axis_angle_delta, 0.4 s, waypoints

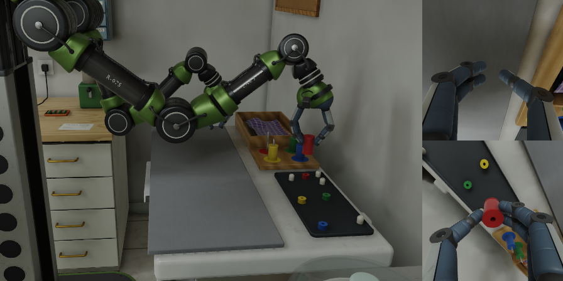R 726 -256 156, -3 2 -100, -86 50 3, 22, tips 0 -21 146, 12 17 147, -12 18 147. L 530 122 80, 0 0 -100, 100 1 0, 19, tips 0 18 145, 12 -17 146, -12 -17 146. Base. Camera 342 -1245 513, 12 93 -34, 99 -12 2

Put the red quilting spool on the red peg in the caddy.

right position: -2.4 17.3 0.6; rotation: 0.48 0.88 0.02 1.4; gripper: 0.7; thumb: 0.0 0.6 -0.1; index: 0.0 -0.4 -0.1; middle: 0.0 -0.5 -0.2
left position: 0.0 0.0 0.0; gripper: 1.9; thumb: 0.0 0.0 0.0; index: 0.0 0.0 0.0; middle: 0.0 0.0 0.0
base: 0.0 0.0 0.0
